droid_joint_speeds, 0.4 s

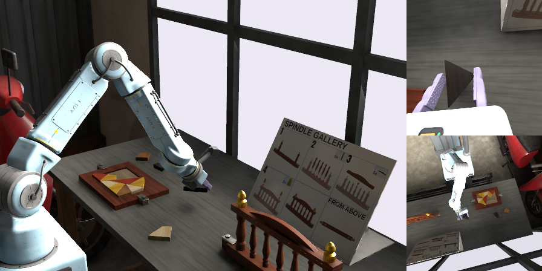R joints -18 45 -30 118 -37 -41 -124, 632 -9 76, 66 12 -74, 18 -98 0, 55. Torso joints 536. Base. Camera -257 -1257 842, 54 76 -36, 82 -58 -1

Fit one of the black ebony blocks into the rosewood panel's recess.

[-0.72, -0.11, -0.08, 0.22, 0.41, 0.45, -0.04, 0.32, 0.000, 0.000, 0.000, 0.000]
